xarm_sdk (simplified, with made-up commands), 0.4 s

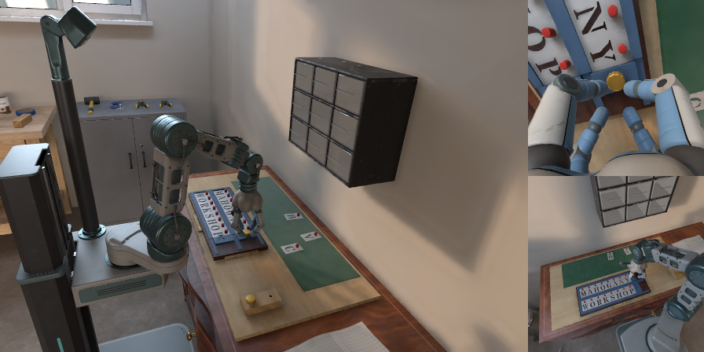R 448 -28 77, 0 0 -100, 48 -88 0, 37, tips 0 -28 158, 28 0 157, 0 28 157, -28 0 157. Base. Camera 91 -989 775, 36 83 -43, 93 -37 4
arm.set_servo_cartesian([448.2, -27.6, 76.9, 179.8, -0.1, 28.4])
arm.set_gripper_position(193)
arm.move_thumb(0.0, -27.9, 157.7)
arm.move_index(27.6, 0.0, 157.2)
arm.move_middle(0.0, 27.6, 157.3)
arm.move_ring(-27.5, 0.0, 157.2)
base.move(0.0, 0.0, 0.0)

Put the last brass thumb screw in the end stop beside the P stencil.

arm.set_servo_cartesian([425.8, -102.7, 81.0, 180.1, 0.2, 69.7])
arm.set_gripper_position(222)
arm.move_thumb(0.0, -30.9, 157.7)
arm.move_index(30.6, 0.0, 157.2)
arm.move_middle(0.0, 30.6, 157.3)
arm.move_ring(-30.5, 0.0, 157.2)
